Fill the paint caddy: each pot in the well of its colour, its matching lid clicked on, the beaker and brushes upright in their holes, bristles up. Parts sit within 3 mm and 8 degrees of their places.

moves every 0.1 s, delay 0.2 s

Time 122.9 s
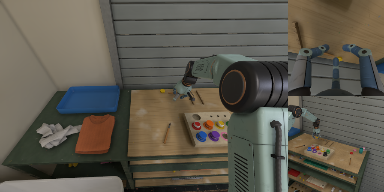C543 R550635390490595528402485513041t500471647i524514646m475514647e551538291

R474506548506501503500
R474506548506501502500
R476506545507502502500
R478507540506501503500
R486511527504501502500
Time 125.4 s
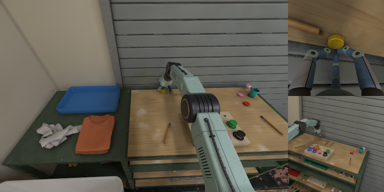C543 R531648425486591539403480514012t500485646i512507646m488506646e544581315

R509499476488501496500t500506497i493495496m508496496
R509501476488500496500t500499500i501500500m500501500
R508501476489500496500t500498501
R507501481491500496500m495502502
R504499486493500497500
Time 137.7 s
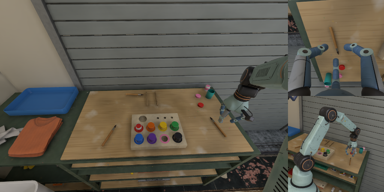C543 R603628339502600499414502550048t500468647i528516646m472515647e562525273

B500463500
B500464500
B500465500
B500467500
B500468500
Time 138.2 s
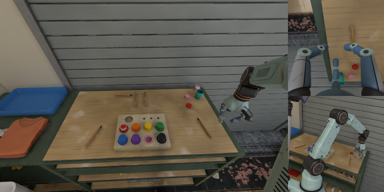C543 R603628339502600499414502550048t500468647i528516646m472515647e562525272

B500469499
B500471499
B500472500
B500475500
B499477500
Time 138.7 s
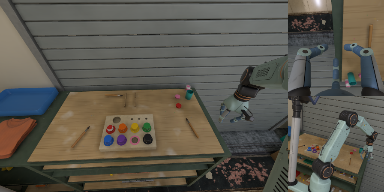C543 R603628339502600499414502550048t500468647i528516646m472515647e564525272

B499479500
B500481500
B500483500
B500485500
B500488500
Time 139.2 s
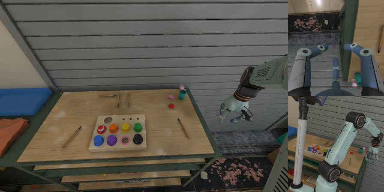C543 R603628339502600499414502550048t500468647i528516646m472515647e563525273

B500491500
B500493500
B500495500
hold
hold
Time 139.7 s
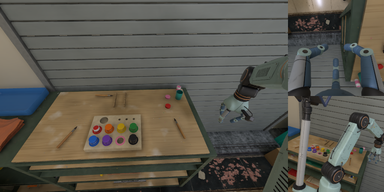C543 R603628339502600499414502550048t500468647i528516646m472515647e564525272

hold
R499492501
R498485505t500501500m501500500
R492485516502500500500t500505499i495497499m506497499
R486489529504500500500t500501500i500500501m501500500
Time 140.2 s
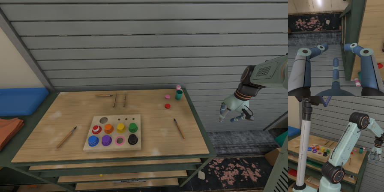C543 R603627339502600499414502550048t500468647i528516646m472515647e564525272

R481496539505500500500i499499500
R477503546506499500500
R476506548506499500500
R477507548506500500500
R477507548507500500500
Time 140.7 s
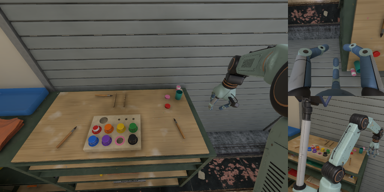C543 R593623359502600507413498550044t500470647i526515646m474515647e563528278

R476507548507500500500
R476506547507500500500
R476507548507499500500
R477507548507499500500
R477507548507500500500
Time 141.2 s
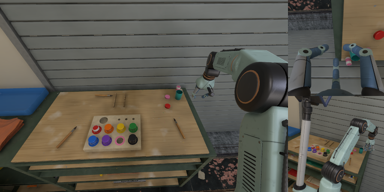C543 R580626385502598518413493549044t500470647i526515646m474515647e560539291

R477507548507500500500
R477507548507499500500
R478507545506499499500
R481508540506500499500
R488512527
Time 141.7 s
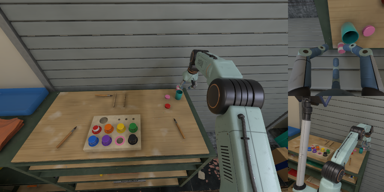C543 R569629409502596528413488547045t500470647i526515646m474515647e557558306

R494514513503500500500
R498509505
hold
hold
hold
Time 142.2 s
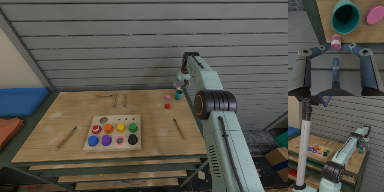C543 R563635421503594533413486546045t500470647i526515646m474515647e554576314

hold
R501499500
hold
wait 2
R500508501500500501500
R500516502t500505500i496498500m504498500
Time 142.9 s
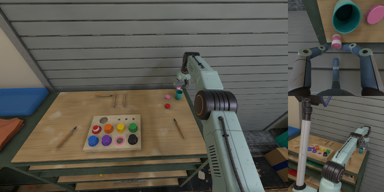C543 R563635421503594534412486546045t500470647i526515646m474515647e555576313

R500520502
R499518500t500505500m504497500
R499511500t500505500i496498500m504497500
Rt500505500m504497500
Rt500505500i496498500m505498500
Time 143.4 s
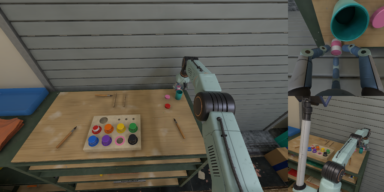C543 R563642422502594534413486546036t500474647i523513646m477513647e555578314

Rt500500499i496498500m501500500
Rt500503499i497498499m504498498
Rt500506497i494496497m508495496
Rt500508497i493496496m509495496
Rm508495497
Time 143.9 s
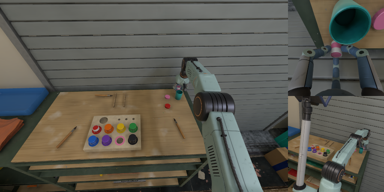C543 R563643422502594534413486546030t500477647i520512647m479512647e555578314

Rt500506498m507495497
hold
R500498500
R500492499
R500482498
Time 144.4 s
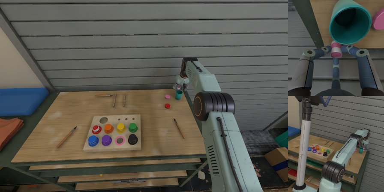C543 R563643422502594534413486546028t500479646i520511646m481511646e555578314

R497468496499500500500
R493458492
R482464481499501500500
R472476470498502499500
R465488463
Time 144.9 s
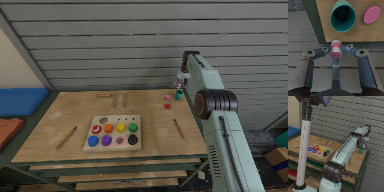C543 R561630420502594533413486547028t500479646i520511646m481511646e554573312

R463496460497501499500t500508497i491495496m508495496
R463500459497501499500i490495496m509494496
R463501459497501499500t500509497i490494496m510494496
R463500459
R463500459
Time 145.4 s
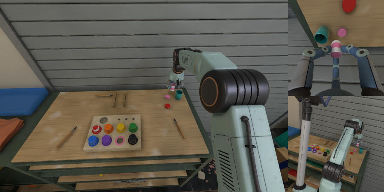C543 R543624401505595530414489549028t500479646i520511646m481511646e545545297

R463500459499500499500
R463500459
R463500460
R462500459499499500500
R462500459
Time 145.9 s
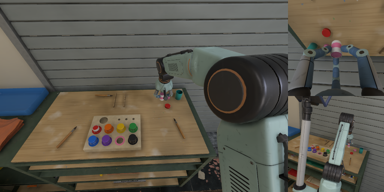C543 R523624379507595529414491550028t500479647i520511646m481511646e538531282

R462500459500498500500
R463500460
R463500459500498501500
R464500460500498501500
R463500460501497501500
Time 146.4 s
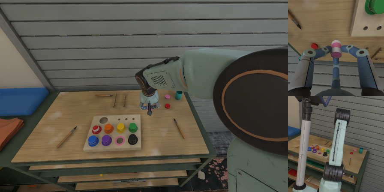C543 R502624356506595530413491548028t500479647i520511646m481511646e534523270

R463500460501497501500
R463500459500497502500t500507497i491495496m507494497
R463500459500496502500t500508496i490495495m508494496
R464502460501496502500i490494495m509493496
R468510465500497502500t500509496
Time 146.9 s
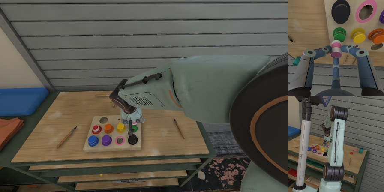C543 R481624334503595532411488543028t500479647i520511646m481511646e531519260

R475518472500498502500
R485521483500498501500
R494519493t500506498i494496498m506496498
R499511499
R500503500i494496497
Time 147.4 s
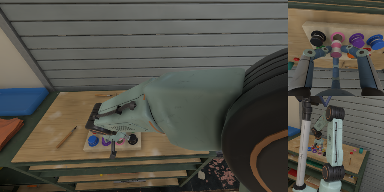C543 R466630317499594534409485538028t500479646i519511646m480511646e526519258

Rm507496497
hold
hold
R499502501498500500500
R499503502496500500500
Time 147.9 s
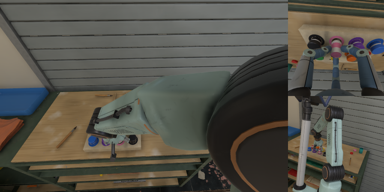C543 R466633317499594534409485538028t500479647i520511646m480511646e524520259

R499505501
R500507500499500499500
R500510500
R500512500t500505498i495497498m505497498
R501511500t500502499i498499499m502499499
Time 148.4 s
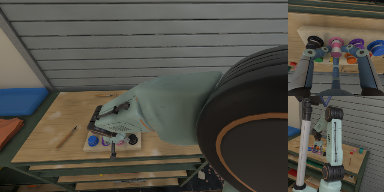C543 R465635317499595530409487539028t500479647i520511646m480511646e523521261

R500508500t500499500i501501500m499501500
R500504500t500497500i503502500m497501500
Rt500495500i504502500m496502500
Rt500493500i506503500m495503500
Ri503502500
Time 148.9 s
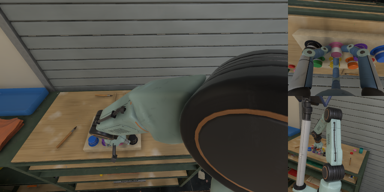C543 R465640317500595530409487539032t500477647i521512646m479512647e521523263

Rt500497500
R500499500
R500492500i500500501
R500483500t500497500i503502501m497502500
R501471502
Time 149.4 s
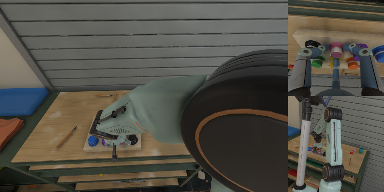C543 R466640317500595530409487539043t500470647i525515646m474515647e521523263

R505462506500501499500t500497500
R514467517499504498500
R523479528498506497500
R529494536498508496500
R531504539498508496500
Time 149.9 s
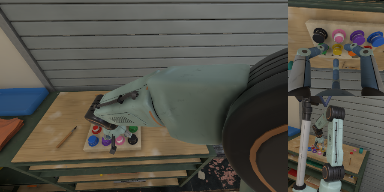C543 R468625321501595530409489541050t500467647i528517647m471517647e527519259

R533508541498508497500
R533508540497507497500
R533509540497507498500
R533509540497506499500
R534508541496506499500
